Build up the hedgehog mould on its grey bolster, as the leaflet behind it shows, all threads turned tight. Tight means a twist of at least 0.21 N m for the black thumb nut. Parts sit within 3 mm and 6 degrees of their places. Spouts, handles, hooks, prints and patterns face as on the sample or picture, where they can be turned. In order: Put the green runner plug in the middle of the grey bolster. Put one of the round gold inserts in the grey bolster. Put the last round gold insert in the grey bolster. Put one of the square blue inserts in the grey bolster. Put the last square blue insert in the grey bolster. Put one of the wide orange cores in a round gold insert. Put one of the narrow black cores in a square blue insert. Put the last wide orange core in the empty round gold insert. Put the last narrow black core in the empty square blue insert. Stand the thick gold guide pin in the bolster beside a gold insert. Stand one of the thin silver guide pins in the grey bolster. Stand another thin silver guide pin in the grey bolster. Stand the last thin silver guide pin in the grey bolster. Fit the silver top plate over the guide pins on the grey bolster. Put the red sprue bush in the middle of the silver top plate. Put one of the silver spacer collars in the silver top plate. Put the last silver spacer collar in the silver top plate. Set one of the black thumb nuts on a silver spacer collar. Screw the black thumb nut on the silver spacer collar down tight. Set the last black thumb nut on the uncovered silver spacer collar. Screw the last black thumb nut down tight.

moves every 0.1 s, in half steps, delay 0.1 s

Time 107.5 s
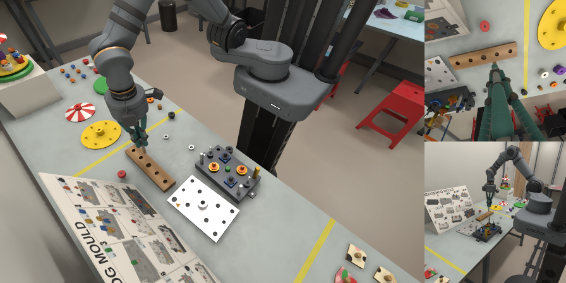C551 R452635359499600500402499522010e483522392

R606496515
R607498513
R607498513
R607498513
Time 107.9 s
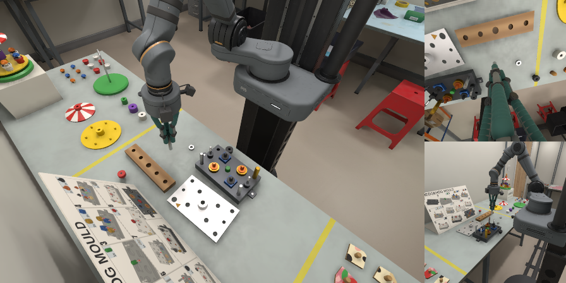C551 R475634363499600500402499522010e496515395

R609498514
R607498513
R607498513e552488513
R600502512503500497500e548498512
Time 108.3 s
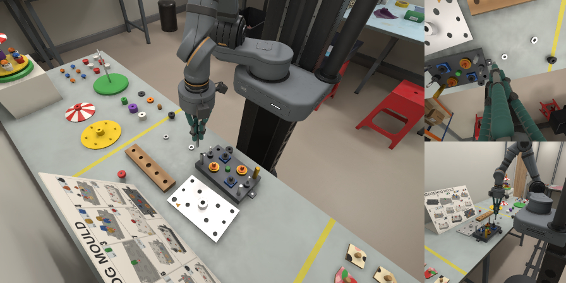C551 R499634366498600500402498522010e508511398

R587510512e540506505
R556520506501500496500e524512494
R526526501e509514484
R507520498e500510487
